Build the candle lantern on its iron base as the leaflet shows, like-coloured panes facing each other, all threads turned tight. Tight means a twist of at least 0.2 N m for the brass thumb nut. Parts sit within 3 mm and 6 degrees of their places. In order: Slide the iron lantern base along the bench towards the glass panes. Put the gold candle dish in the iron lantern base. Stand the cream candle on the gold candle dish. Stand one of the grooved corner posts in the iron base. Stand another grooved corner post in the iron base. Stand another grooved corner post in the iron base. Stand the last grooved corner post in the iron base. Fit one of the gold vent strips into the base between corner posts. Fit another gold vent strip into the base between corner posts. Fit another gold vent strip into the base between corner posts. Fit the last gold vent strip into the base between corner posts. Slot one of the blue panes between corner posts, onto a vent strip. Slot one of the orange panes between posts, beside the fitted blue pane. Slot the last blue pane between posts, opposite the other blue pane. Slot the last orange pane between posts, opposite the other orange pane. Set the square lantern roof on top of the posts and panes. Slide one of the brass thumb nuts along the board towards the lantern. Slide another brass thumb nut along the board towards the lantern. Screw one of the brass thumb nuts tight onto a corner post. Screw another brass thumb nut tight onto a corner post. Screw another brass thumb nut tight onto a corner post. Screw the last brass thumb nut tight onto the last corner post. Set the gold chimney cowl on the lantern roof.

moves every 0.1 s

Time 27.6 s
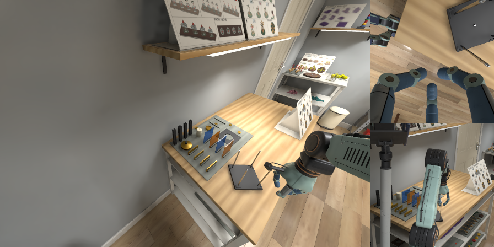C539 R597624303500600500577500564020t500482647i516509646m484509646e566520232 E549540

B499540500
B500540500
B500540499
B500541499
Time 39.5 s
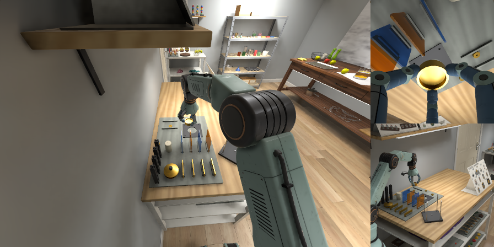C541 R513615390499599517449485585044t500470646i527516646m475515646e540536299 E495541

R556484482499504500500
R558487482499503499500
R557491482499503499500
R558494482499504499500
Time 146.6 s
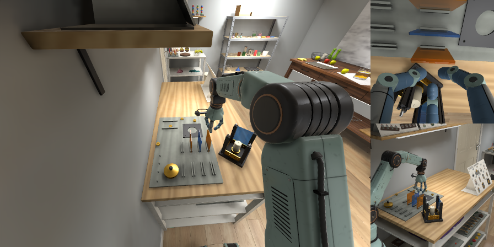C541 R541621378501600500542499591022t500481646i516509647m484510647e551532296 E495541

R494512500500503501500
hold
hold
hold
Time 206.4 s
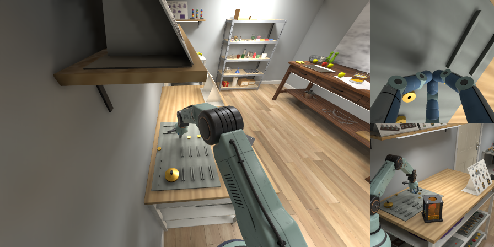C541 R495664411486593534496465594001t500491646i507504647m493505647e530560320 E495541

R501499515503470488500t500521485i472485476m527484476
R502500515503469487500t500527480i467481466m533481466
R501499514503469488500t500520486i474485476m526485476
R501499514503469488500t500513491i481489484m519489484
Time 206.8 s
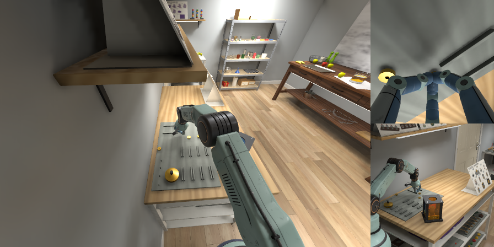C541 R495664417488594531448467579000t500494644i505503644m495503644e529567323 E495541

R501499515502469488500t500507496i488493492m512493492
R501499515502469488500t500500499i496497497m503497497
R501500515502468489500t500497500i501500500m499500500
R501500514502468489500t500498500
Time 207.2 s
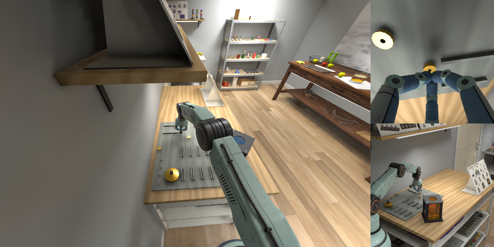C541 R496664423490595529413477545000t500491644i507503645m493503645e529577326 E495541

R501503512502473490500
R500507510501480493500
R500511506501488496500t500513494i485491489m515491489
R500513503t500523485i473484475m527485475
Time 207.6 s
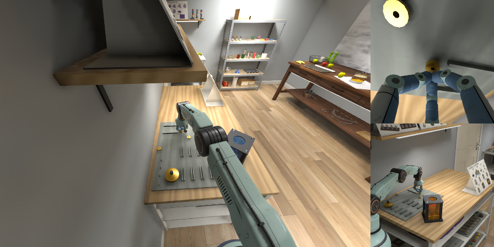C541 R496667427491596528403485520000t500493644i506503644m494503644e529588329 E495541

R500509501t500524484i472484473m528484473
R500505500500500500500t500516489i479488482m521488482
R500501496t500510494i486492490m513492490
R499500488t500503498i494497496m506497497
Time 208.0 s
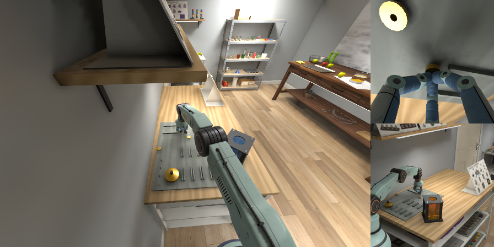C541 R496669426491596528403485520000t500494643i506503644m494503643e528589329 E495541

R499500482t500497501i501502501m498502501
R499500480t500497501i501501501m499501501
R498500480m499501501
R498500481t500506497i492496495m508496495
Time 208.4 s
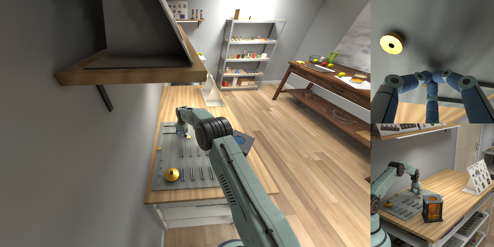C541 R495669417491596528403485520002t500491644i507504645m492505645e528575325 E495541

R499500481t500518490i479489483m521489483
R499500481t500526481i470483469m530483469
R499499481t500519487i477487479m523487479
R499500481t500512492i484491487m516491487
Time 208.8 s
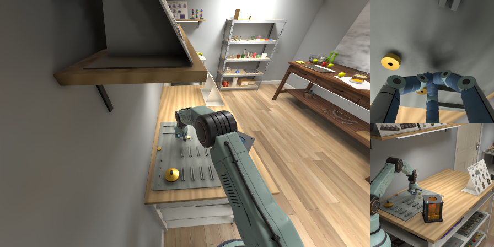C541 R495669409491596528403485520000t500495642i505504643m495504642e528566322 E495541

R499500482t500505497i492495494m508495495
R499500483t500499500i500499500m500499500
R499500487t500496502i503501502m497501502
Rm497501502
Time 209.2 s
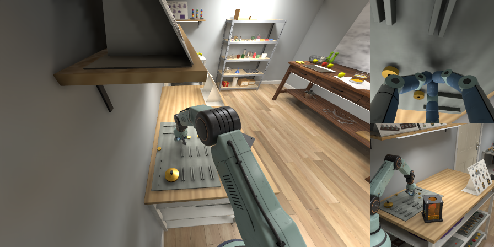C541 R495669403491596528403485520002t500491644i508504644m493505644e528560319 E495541

hold
Rt500512494i485491490m514491490
Rt500523485i473484476m528484476
Rt500526481i470482469m531482469
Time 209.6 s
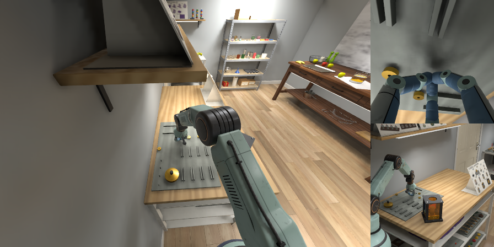C541 R495669403491596528403485520000t500494643i505503642m495503643e528560319 E495541

Rt500520486i475485477m525486477
Rt500514490i481489485m519490485
Rt500508495i488494492m512494492
Rt500501499i496498498m504498498
Rt500496501i503502502m497502502
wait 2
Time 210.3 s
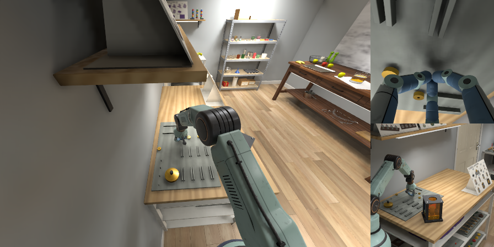C541 R495669403491596528403485520003t500490644i508505644m492505644e528560319 E495541

Rt500509496i489494493m511494493
Rt500520488i476486480m524486480
Rt500526481i469482469m531482469
Rt500520486i474485477m526485477
Rt500514491i481489485m519489485
Rt500508495i488493492m511493492
Rt500501499i496497498m504497498
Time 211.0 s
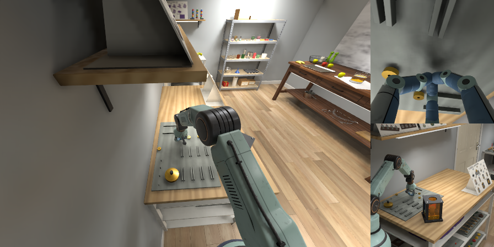C541 R495669403491596528403485520000t500493643i505503643m495503643e528560319 E495541

Rt500496502i503501502m497501502
hold
hold
Rt500509495i489494493m511494493
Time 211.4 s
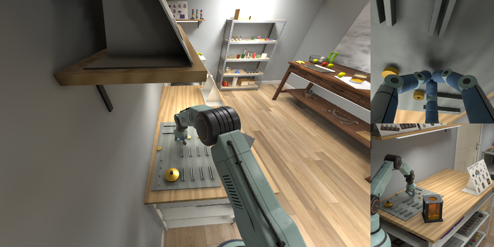C541 R495669403491596528403485520002t500490644i508504645m492504644e528560319 E495541

Rt500520487i476486480m524486480
Rt500525482i470483471m530483471
Rt500518489i477487481m523487481
R500495504t500512494i485491489m515491489
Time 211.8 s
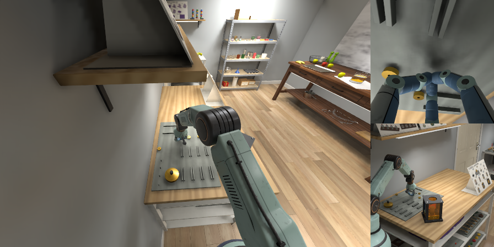C541 R495669403491596528403485520000t500493643i505502643m495502643e528560319 E495541

R501488510t500505497i492495495m508495495
R502488521500499500500t500499500i500499500m500499500
R502493532t500497501i502500502m498501502
R501498539500499500500i502500501m498501501
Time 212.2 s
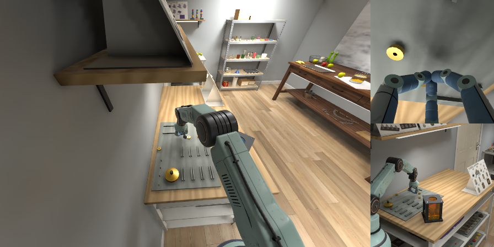C541 R495665414491596527403485519001t500490644i508503645m493503644e528565322 E495541

R501499541
R502503533501499500500t500508496i490494494m510495494
R501508522t500520488i477487481m523487481
R500510512t500527481i469483469m531483470
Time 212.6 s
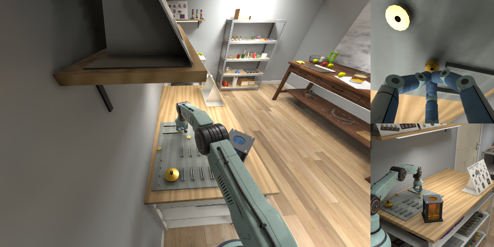C541 R496667426491596527403486518000t500492643i506501643m495502643e528585328 E495541

R500512505t500520487i476487479m524486480
R500509501t500513492i483491487m516490488
Rt500506496i491495494m508494494
R500503495t500499500i499500500m501499500
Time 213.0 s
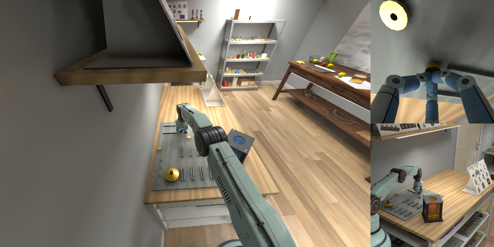C541 R496669426491596528403485518000t500493643i506502643m494503643e528589329 E495541

R499503488t500497501i501502501m498501501
R499503482t500498501i499501500m500499500
R499503480t500511494i484492489m515491489
R499503480t500521486i472484475m528484475
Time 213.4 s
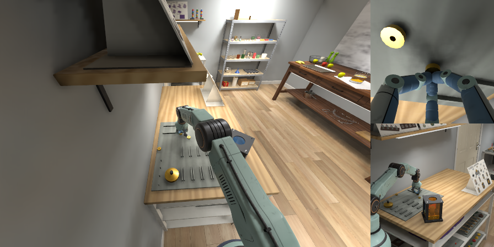C541 R496669420491595529403485518000t500493642i506503643m494503643e528578326 E495541

R498502480t500525483i469482470m532482470
R498502480i469482470
R499501481t500524484m531482471
R499501481i469481471
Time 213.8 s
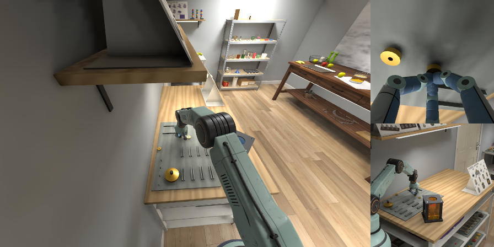C541 R495669412491595529403485518000t500495642i505504643m495504644e528568323 E495541

R499502481t500524484i468481470m532481470
R499502482
R498502482t500522485i469481472m531481472
R498502487t500524483i468480469m533480469
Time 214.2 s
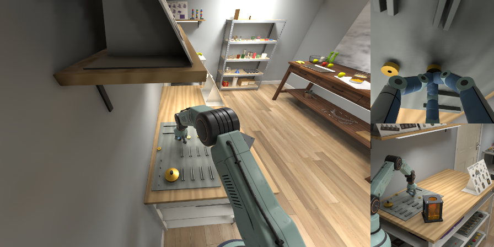C541 R495669405491595529403485518000t500495643i505504645m495504645e528562320 E495541

Ri467480468m533480468
hold
hold
R500492499
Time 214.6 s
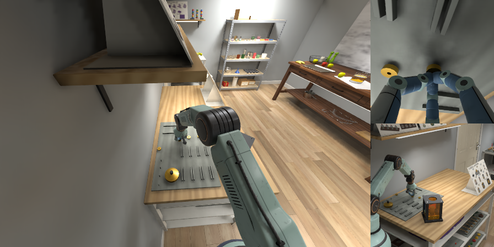C541 R494669404491596528403485518000t500495644i505503645m495503645e528561319 E495541

R500481499
R500475500t500526482
R501478500
R500487500
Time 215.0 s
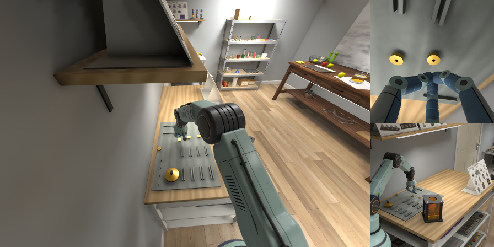C541 R495660404491595528403485518000t500495644i505504645m495503645e529556317 E495541

R500495500
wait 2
Rt500517488i474485478m526485478
Rt500499500i490494494m510494494
Rt500463510i528516509m473516509
